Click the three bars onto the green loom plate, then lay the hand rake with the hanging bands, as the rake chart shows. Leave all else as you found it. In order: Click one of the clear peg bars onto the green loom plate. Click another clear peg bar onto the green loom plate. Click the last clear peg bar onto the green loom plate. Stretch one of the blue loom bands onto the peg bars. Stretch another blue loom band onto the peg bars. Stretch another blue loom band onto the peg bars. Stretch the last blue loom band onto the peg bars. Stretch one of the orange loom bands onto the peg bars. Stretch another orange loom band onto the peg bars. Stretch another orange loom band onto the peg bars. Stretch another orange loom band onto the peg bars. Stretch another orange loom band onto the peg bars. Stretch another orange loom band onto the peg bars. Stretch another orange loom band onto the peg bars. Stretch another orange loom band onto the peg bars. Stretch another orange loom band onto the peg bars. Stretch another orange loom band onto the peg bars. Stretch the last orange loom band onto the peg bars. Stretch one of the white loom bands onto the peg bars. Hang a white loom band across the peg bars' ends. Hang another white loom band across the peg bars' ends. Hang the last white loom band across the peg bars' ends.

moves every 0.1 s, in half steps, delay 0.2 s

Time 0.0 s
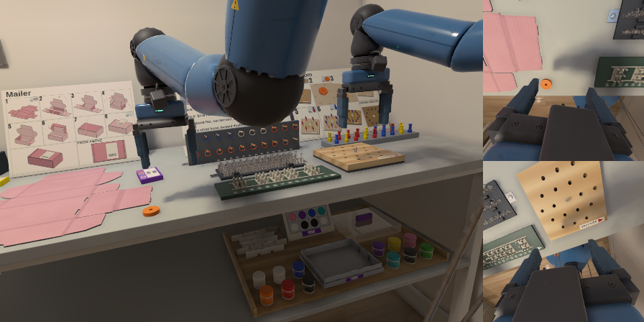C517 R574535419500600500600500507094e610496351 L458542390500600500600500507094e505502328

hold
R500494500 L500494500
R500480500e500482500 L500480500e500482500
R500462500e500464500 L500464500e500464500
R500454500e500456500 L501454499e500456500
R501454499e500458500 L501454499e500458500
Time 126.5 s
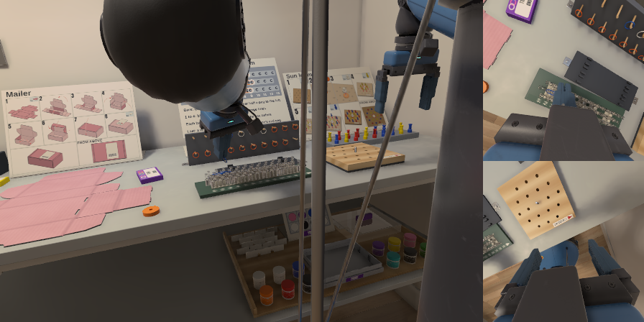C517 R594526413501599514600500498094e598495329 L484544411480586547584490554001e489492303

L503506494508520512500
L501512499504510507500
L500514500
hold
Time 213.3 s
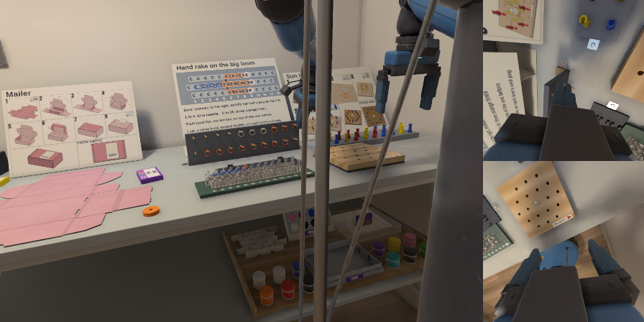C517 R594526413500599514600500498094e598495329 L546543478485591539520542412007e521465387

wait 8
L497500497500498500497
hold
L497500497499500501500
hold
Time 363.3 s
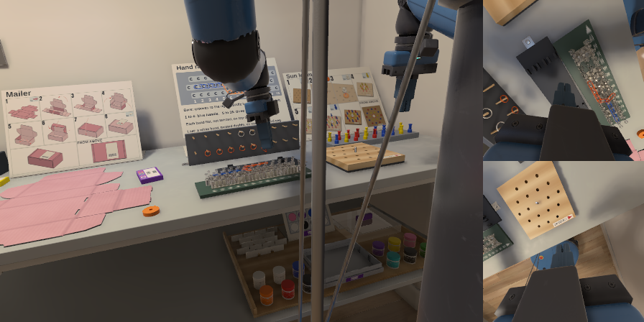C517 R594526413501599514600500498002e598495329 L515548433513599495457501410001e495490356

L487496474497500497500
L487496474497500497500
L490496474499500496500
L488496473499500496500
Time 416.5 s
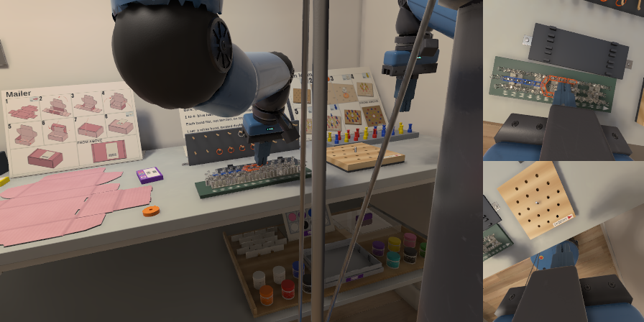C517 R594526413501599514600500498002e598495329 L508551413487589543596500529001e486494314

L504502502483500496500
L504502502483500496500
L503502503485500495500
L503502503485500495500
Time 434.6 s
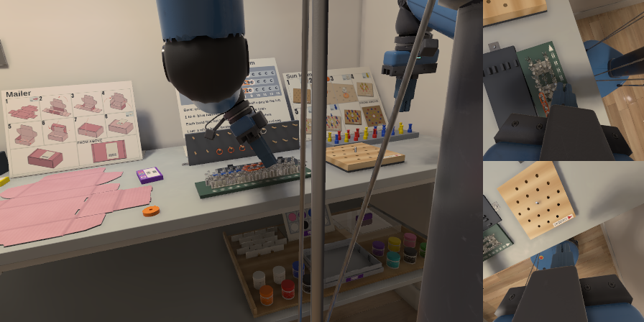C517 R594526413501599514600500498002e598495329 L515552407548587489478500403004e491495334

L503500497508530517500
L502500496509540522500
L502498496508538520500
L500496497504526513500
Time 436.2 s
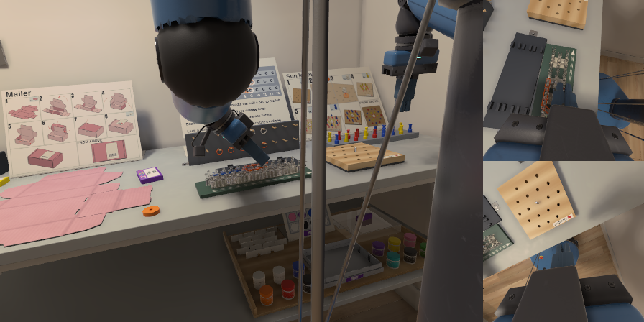C517 R594526413501599514600500498002e598495329 L510550409564575519528501404004e492495321

L500510500
hold
L500500500
L500492500
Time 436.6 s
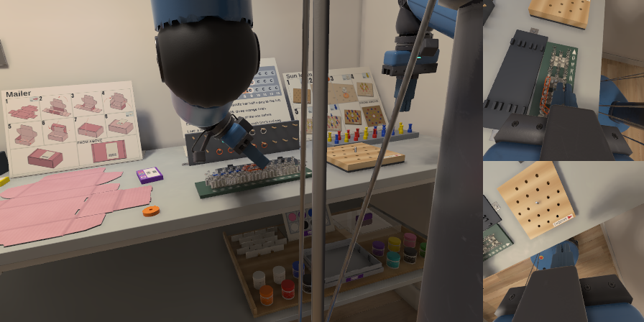C517 R594526413501599514600500498002e598495329 L510552409564574520530500405004e492495321

L500484500
L500480500
L500484500
hold
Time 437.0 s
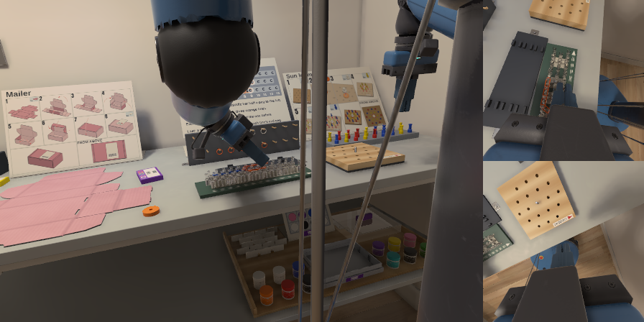C517 R594526413501599514600500498002e598495329 L510550409564574520530500405004e492495321

hold
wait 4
L500500503
hold
hold
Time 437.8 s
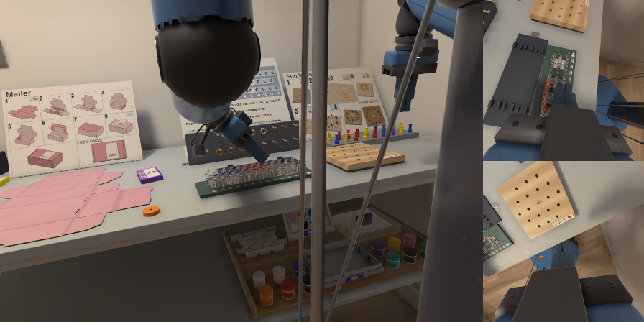C517 R594526413501599514600500498002e598495329 L510548409564574520530500404004e492495320

hold
L497480506494494500495
L492464512489484500500
L485470525477466502500
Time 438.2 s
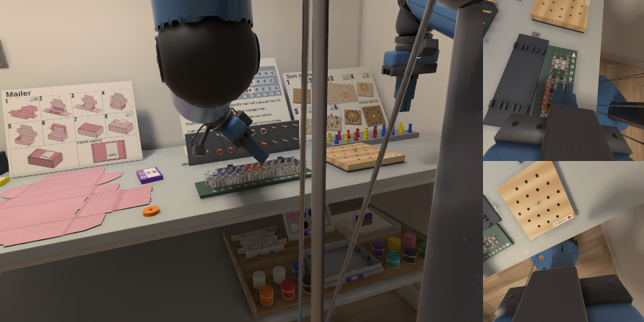C517 R594526413501599514600500498002e598495329 L510548410564574520530500404004e492495321

L479486533466450501500
L474494537465442500500
L472496537466440499500
L473496536466438499500
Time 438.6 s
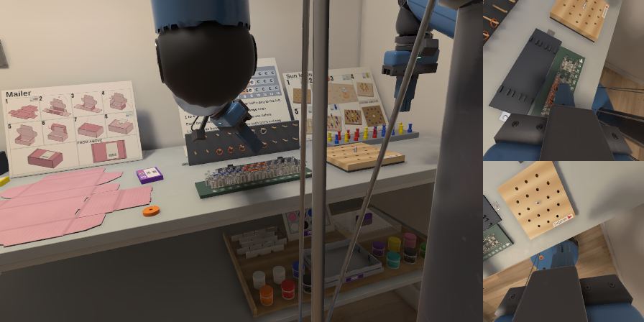C517 R594526413501599514600500498002e598495329 L507543415558578522552485416000e492495324

L472498534469436499500
L470498533472436499500
L470496533473436497500
L469498531478434496500
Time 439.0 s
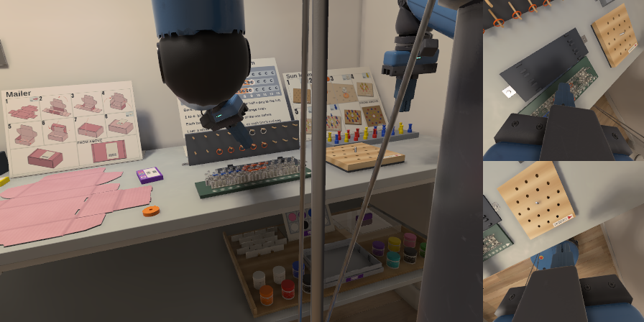C517 R594526413501599514600500498002e598495329 L502542422548584526581469450000e490495329

L469498531479432495500
L471496527480432494500
L471496527482432495500
L471496527485432495500
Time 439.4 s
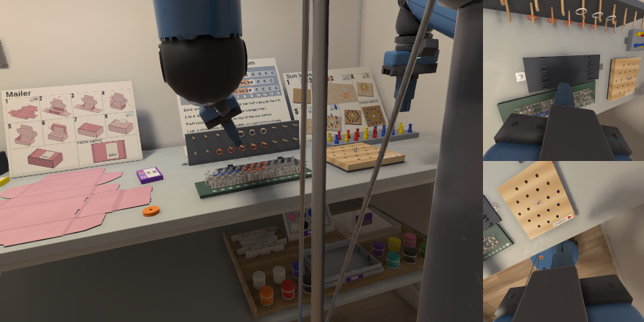C517 R594526413501599514600500498002e598495329 L494542430534589531592462508000e490495334

L469496526488432492500
L471496524492432491500
L472496523492432491500
L475496523495430491500
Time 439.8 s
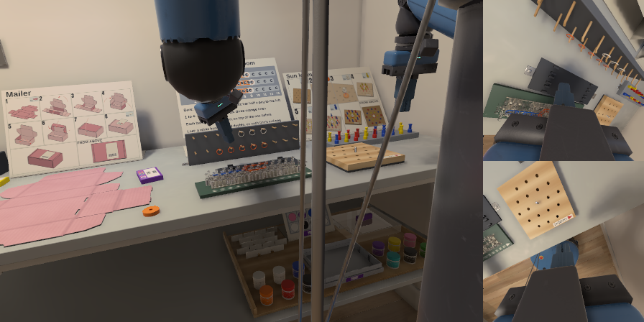C517 R594526413501599514600500498002e598495329 L488541436521591534573461557000e489495338

L475494523498430491500
L475494523499432490500
L476496522502432487512
L479504522503436489500
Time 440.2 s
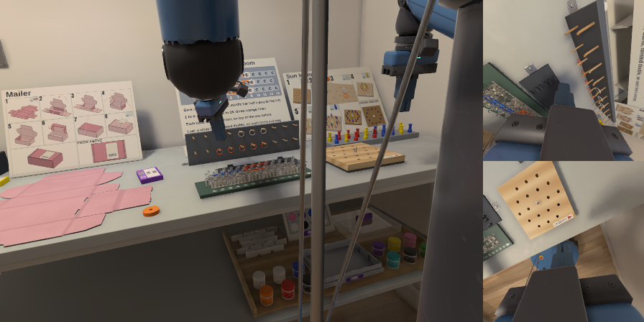C517 R594526413501599514600500498002e598495329 L482540442508592538530461587000e489494340

L481512523505444490500
L486520523505462493500
L492530521503480497500
L495534518501490499500
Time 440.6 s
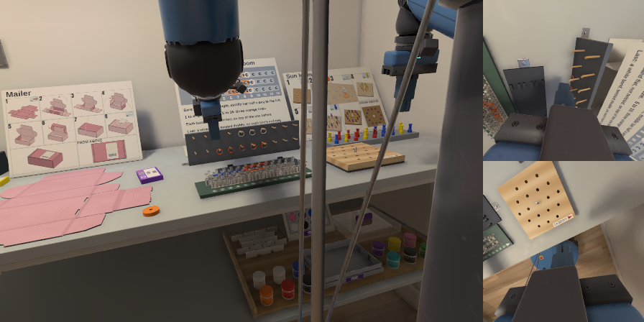C517 R594526413501599514600500498002e598495329 L477541447497591541483459590000e489494343

L497530514
L498518507
hold
L500498500
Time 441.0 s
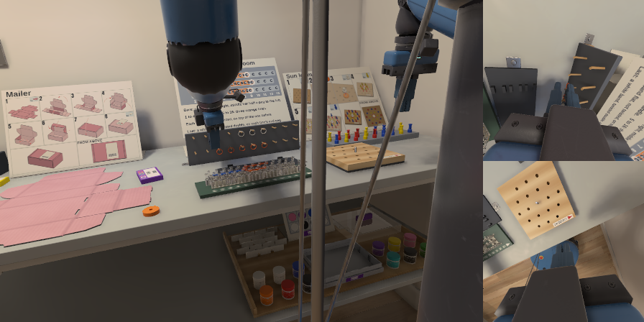C517 R594526413501599514600500498002e598495329 L476548451494591542473458587012e489493347

hold
hold
hold
L497504511
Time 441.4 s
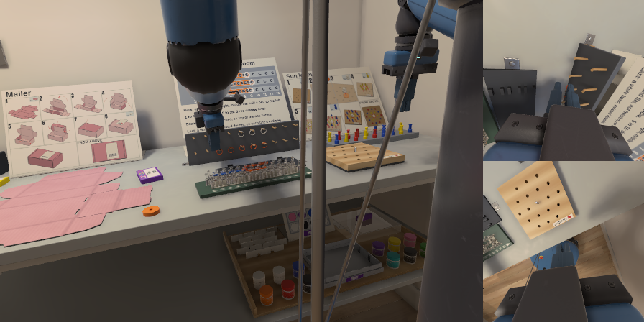C517 R594526413501599514600500498002e598495329 L476549451494591542474458587012e489493347

L492508524
L490512528
L492514524
L494512517
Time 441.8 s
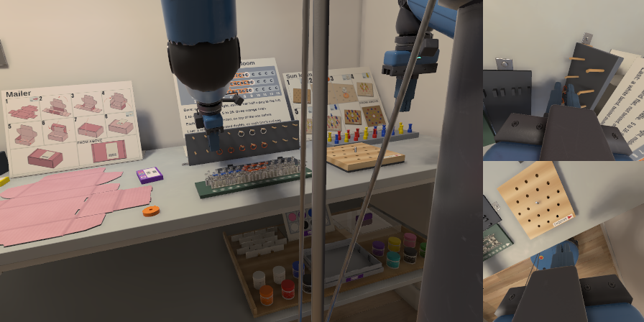C517 R594526413501599514600500498002e598495329 L475550455494591542474458587012e488492350

L497514508
L500512506
L500510503
L501508504500500500497
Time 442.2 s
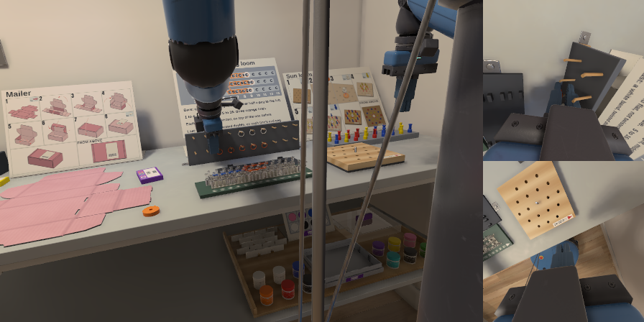C517 R594526413501599514600500498002e598495329 L474553458494591542474458587012e487491355

hold
hold
hold
hold
L500506500500502500500
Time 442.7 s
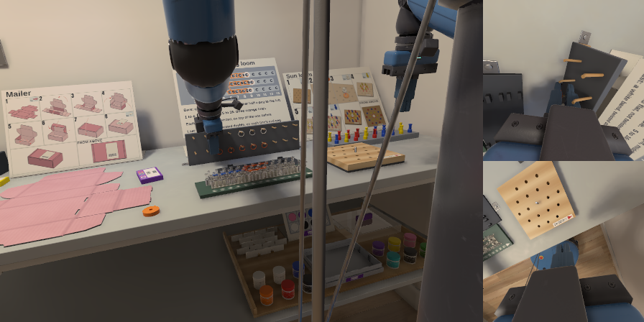C517 R594526413501599514600500498002e598495329 L474553458494590542474458587012e487491355

hold
hold
L501506499500500500496
L500504497499500499500
hold
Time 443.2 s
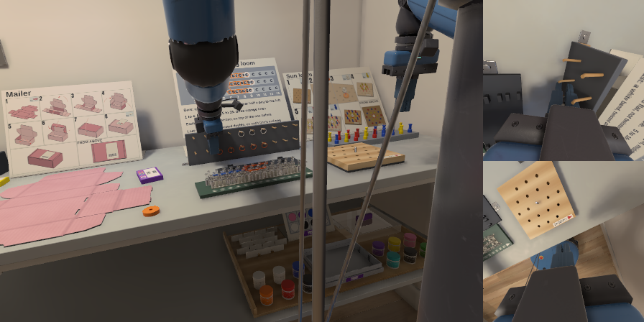C517 R594526413501599514600500498002e598495329 L474553459494590543474457587009e487490355

hold
L497502494500500500497
hold
hold
